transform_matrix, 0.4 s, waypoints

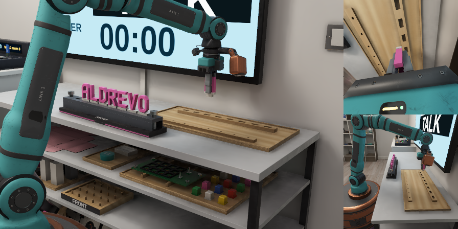R 760 105 124, 1 0 -100, 88 48 1, 13. Base. Camera 14 -1197 416, 40 88 -25, 91 -41 3
matrix: -0.484 0.875 0.007 0.760 0.875 0.484 0.000 0.105 -0.003 0.006 -1.000 0.124; gripper: 0.013
base: 0.000 0.000 0.000

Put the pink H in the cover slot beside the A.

matrix: -0.471 0.882 -0.002 0.628 0.882 0.471 0.000 0.190 0.000 -0.002 -1.000 0.170; gripper: 0.000
